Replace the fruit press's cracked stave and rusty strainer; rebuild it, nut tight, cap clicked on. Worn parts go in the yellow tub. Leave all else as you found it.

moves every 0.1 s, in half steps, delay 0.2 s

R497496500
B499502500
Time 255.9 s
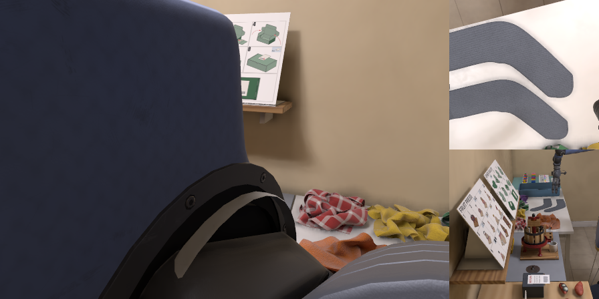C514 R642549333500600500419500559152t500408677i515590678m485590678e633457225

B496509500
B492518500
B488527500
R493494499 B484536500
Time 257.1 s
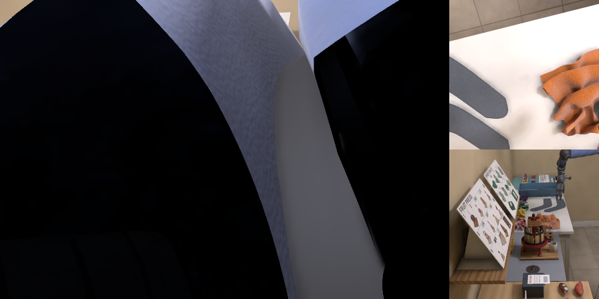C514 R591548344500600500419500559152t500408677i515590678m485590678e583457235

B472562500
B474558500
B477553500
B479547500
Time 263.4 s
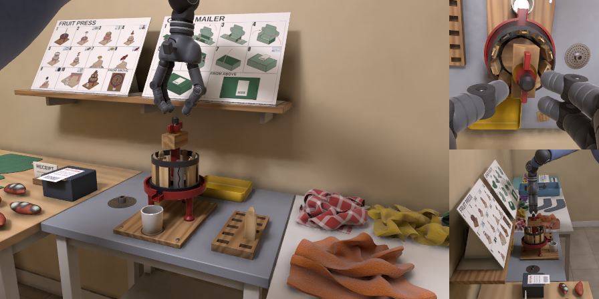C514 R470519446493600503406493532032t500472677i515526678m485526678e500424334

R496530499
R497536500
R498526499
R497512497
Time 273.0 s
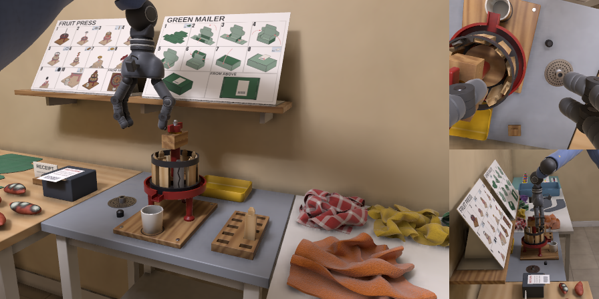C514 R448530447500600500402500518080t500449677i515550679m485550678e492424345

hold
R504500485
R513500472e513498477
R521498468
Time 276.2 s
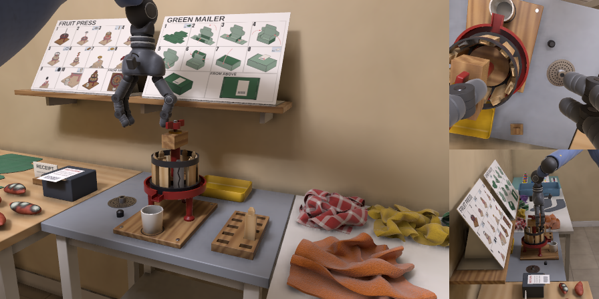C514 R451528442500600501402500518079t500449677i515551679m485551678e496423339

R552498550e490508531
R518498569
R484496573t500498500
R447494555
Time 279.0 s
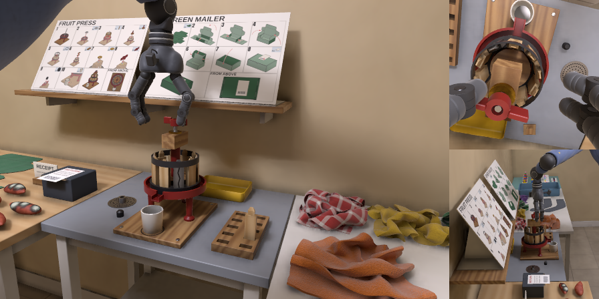C514 R464526445499600500402499518079t500449677i515550679m485551678e496424341

R482496534
R487496513
hold
R497498500
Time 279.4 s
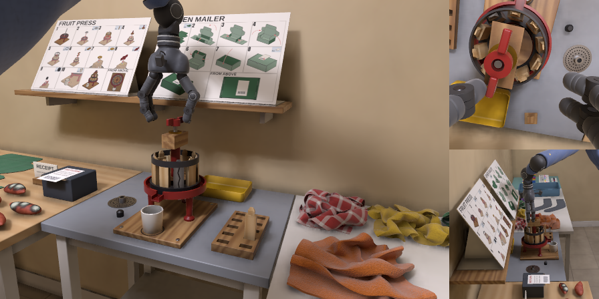C514 R462526456500600499402500518080t500448677i515551679m485551678e491425348

hold
hold
hold
R506498484500506500500t500505500i500492500m500495500
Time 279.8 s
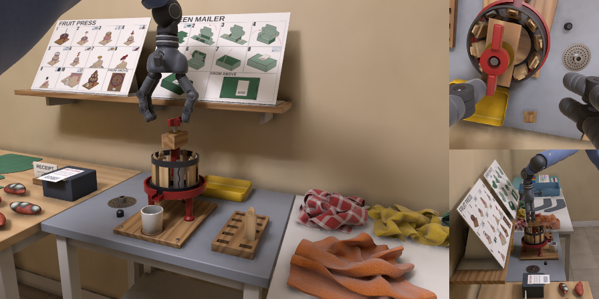C514 R462526456500600500402500518080t500448677i515551679m485551678e491425348

R514500467500512500500i500490500
R521500458500516500500t500505500i500495500m500495500
R523500459500514500500t500508500i500493500m500492500e527502468
R521500471500510500500t500512500m500488500
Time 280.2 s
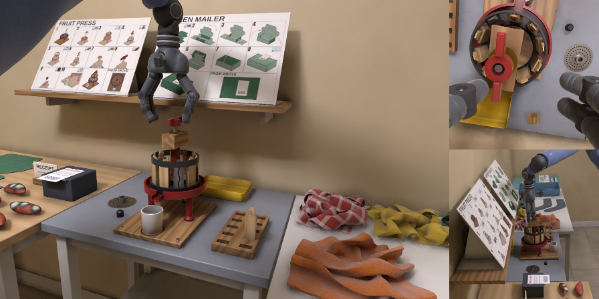C514 R464527452500600500403500524071t500452677i515543679m485547678e496426343

R520498482i500494500m500489500
R512498492t500505500i500494500m500495500
Rt500502499i500496499
Rt500508498i500492498m500494499
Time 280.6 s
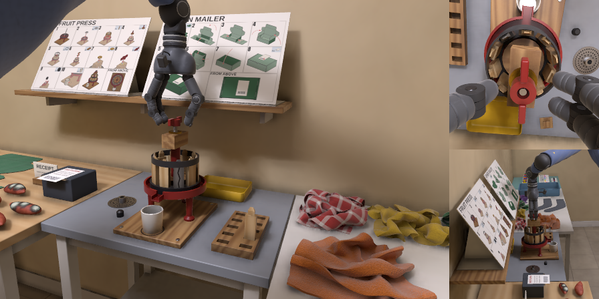C514 R470527447500600500404499530051t500463677i515538679m485536678e499426339

Rt500503499i500497499m500497499
Rt500511498i500492498m500491498
Rt500504502i500495501m500495501
Rt500509501i500490501m500490501
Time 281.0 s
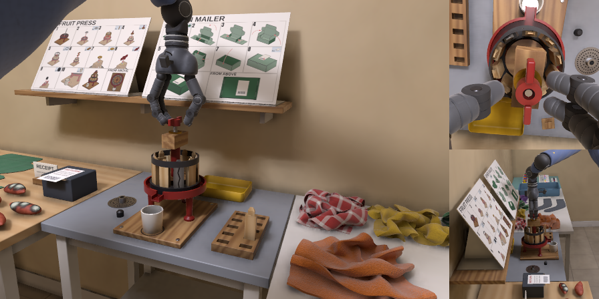C514 R470527446500600500404500529041t500468675i515532677m485532677e499425339

Rt500509501i500491501m500490501
Rt500510500i500489500m500488500
Rt500507497i500495498m500495498
Rt500515493i500488495m500488495
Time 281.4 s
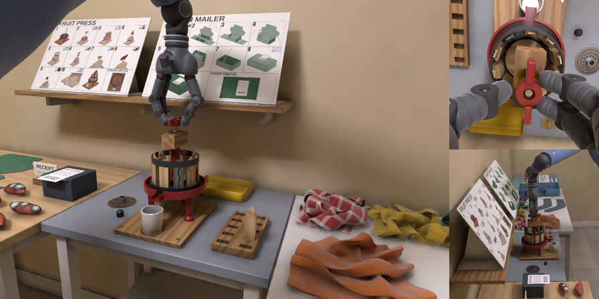C514 R470527446500600500404500529020t500479676i515522678m485522678e499425339

Rt500524487i500482491m500481491
Ri500481492
Rt500525488i500479492m500478491
hold
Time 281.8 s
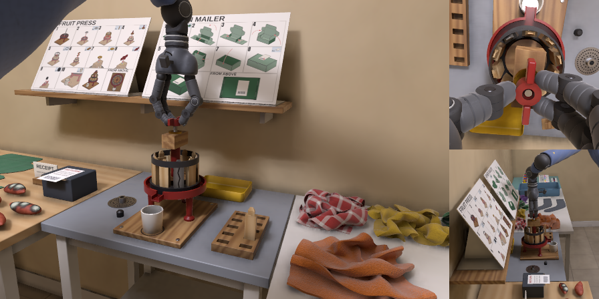C514 R470527446500600500404500529016t500482675i515520677m485520678e499426339

Rt500524489
hold
R497494500500494500500
R497488500500486500500
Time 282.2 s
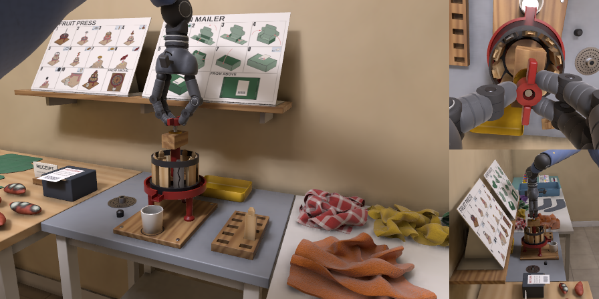C514 R470527446500600500404500529015t500482675i515520677m485520678e499425339

R497474500500482500500
R496460499498484499500
R490462497500490497500
R477476494500494497500
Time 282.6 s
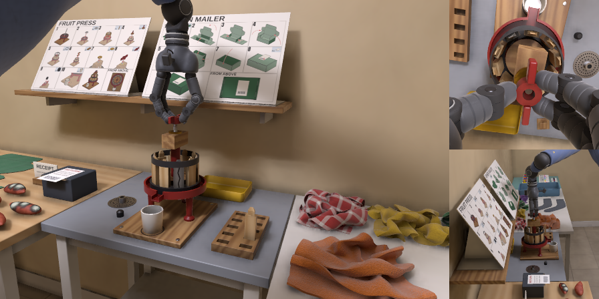C514 R470524447499600500402499520015t500482675i515520677m485520678e496423338

R459496487500500497500
R443514481498502496500e494498508
R430538478498502496500e499506514
R421554479500502497500e507516524
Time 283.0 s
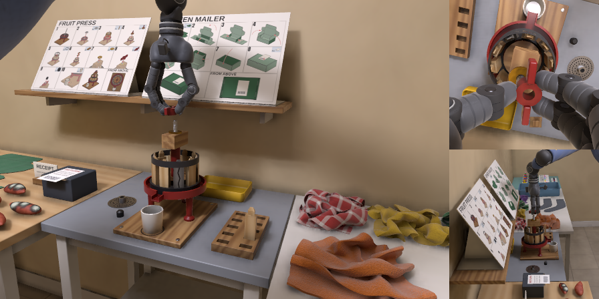C514 R464521445501600500402501517015t500482675i515520677m485520678e494421338

R423572483e515528533
R432580488e519536539
R439588489e523542545
R442588489e523544545
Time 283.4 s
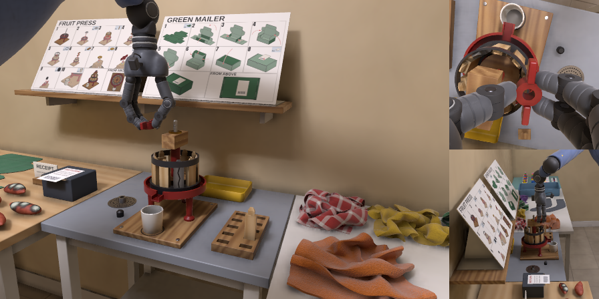C514 R449534441504600499402504518015t500482675i515520677m485520678e495425344

R443590484e520544545
R444588483502500504500e519546546
R446590484e518546548
R447590485e511550553
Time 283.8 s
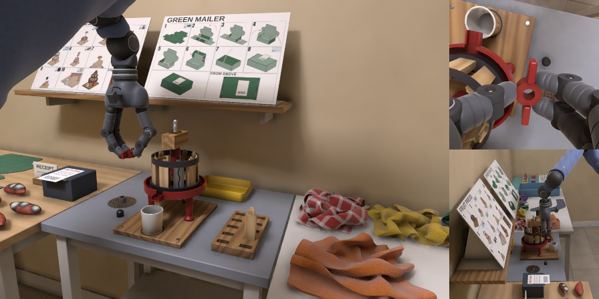C514 R438553438503600499402503518015t500482675i515520677m485520678e497434354

R445592486500500503500e506552556
R446586487e504552555
R452580486500500503500e502550551
R460570488e503546544
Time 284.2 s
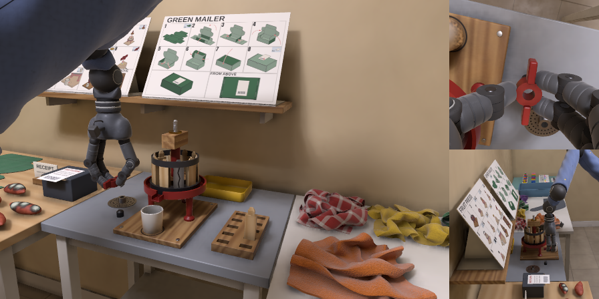C514 R427573435502600499402502519015t500482675i515520677m485520677e497443366

R475560492e505540535
R490550497502500501500e508534525
R497538497e510528516
R498524499t500518492i500484494m500484494e510520510
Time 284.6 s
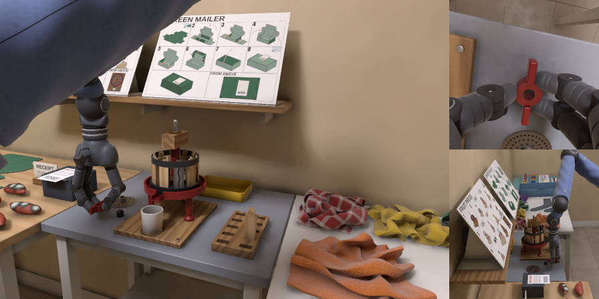C514 R420587433501600499402501519015t500482675i515520677m485520677e497451374

R497512500t500506498i500494498m500494498e506512505
R497502500t500499500i500501500m500501500
Rt500498500i500502500m500502500
Rt500498499i500503500m500503500
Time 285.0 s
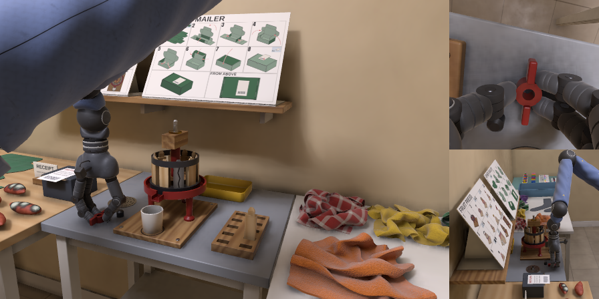C514 R420593433500600500402500519017t500481675i515520677m485520678e497454376

Rt500497500i500504500m500504500
Rt500487500i500512500m500511500
Rt500487501i500510500
hold
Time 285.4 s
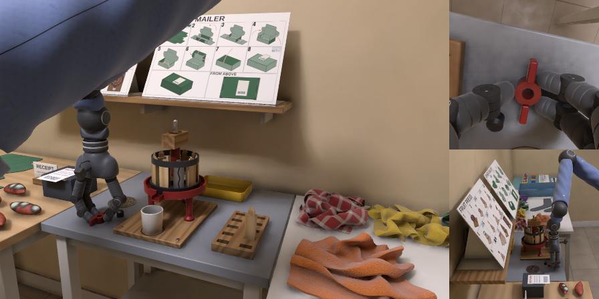C514 R420592433500600500402500519025t500477675i515524678m485524678e497454375

hold
hold
hold
R497478500
R500456500t500495500i500505500m500505500
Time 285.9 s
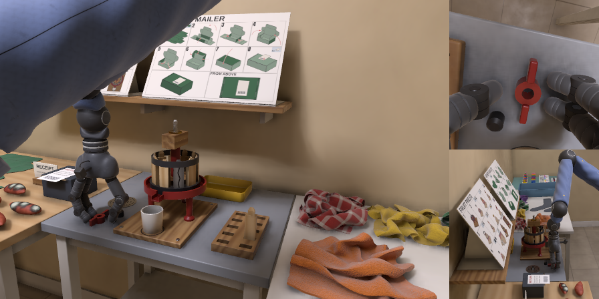C514 R420592433500600500402500519045t500465676i515533678m485533678e497454375

R510438498500504500500t500486500i500514500m500514500
R525434495498508496500t500479500i500521500m500521500e506462461
R543424494497512495500t500475500i500525500m500525500e505452450
R555416496498514493500t500474500i500527500m500527500e507452441
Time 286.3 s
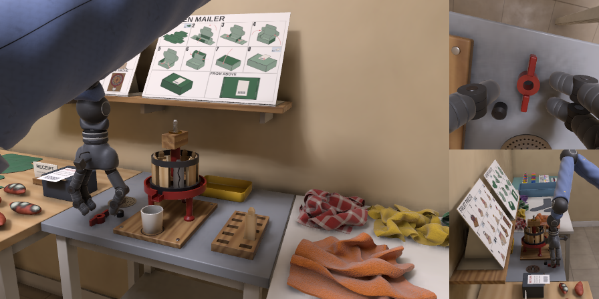C514 R422583433500600500402500521062t500457676i515542678m485542678e498447369

R564410498498516493500t500476501i500527500m500525500e511454436
R565410499498516493500t500480501i500523500m500523500e505456440
R567410501497516495500t500487500e501458442
R567414503497514495500t500492499e500462446
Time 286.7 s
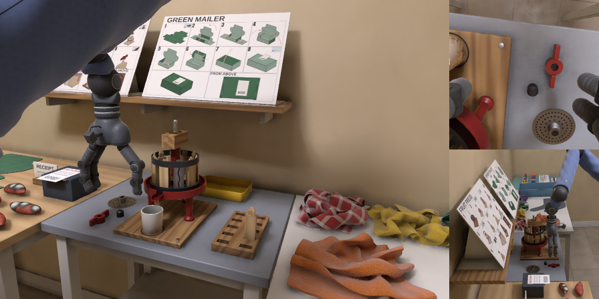C514 R435566432504600499405504530127t500425677i515575678m485574679e500437356

R568420515500508497500t500495499e502470453
R570430529500502500500e504480464
R574438540500498503500t500499500e504488473
R574442548502494504500t500501500e504492483
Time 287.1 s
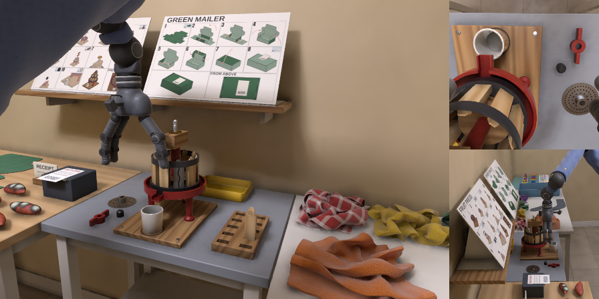C514 R449549434505600498408506538149t500414676i515585678m485585678e501431345

R566444546503492505500e499492489
R554454539502494504500
R538474526502496501500
R522496518503498500500
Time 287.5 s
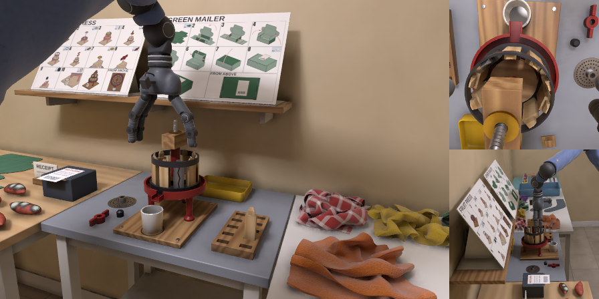C514 R464537443501600499406501534148t500414676i515585678m485585678e501429341

R509528508
R502552501
R497562500e522530518
R496558499500498500500e519528518
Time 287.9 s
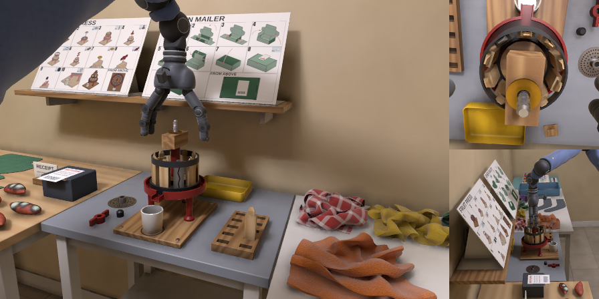C514 R469539447500600500405500532148t500414676i515585678m485585678e504432343

R496544499e517524514
R498530499e515520510
R497516497
hold
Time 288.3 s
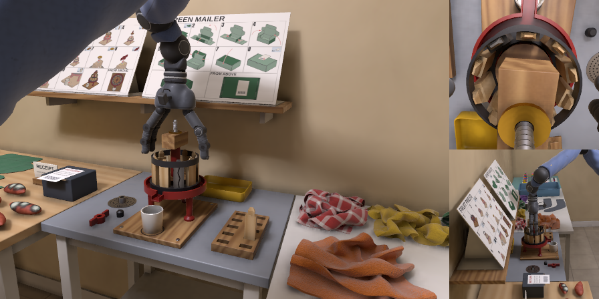C514 R469550447500600500405500532148t500414676i515585678m485585678e507436346

hold
R497496500t500504500i500496500m500497500
Rt500512500i500488500m500489500
Rm500489500
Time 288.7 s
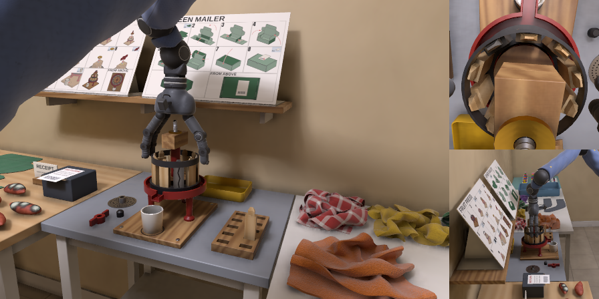C514 R469552447500600500405500532148t500414676i515585678m485585678e507437346

Rt500509500i500489500m500490500
Rt500502500i500496499m500497499
Rt500498501i500497500m500498500
Rt500512504i500489502m500490502
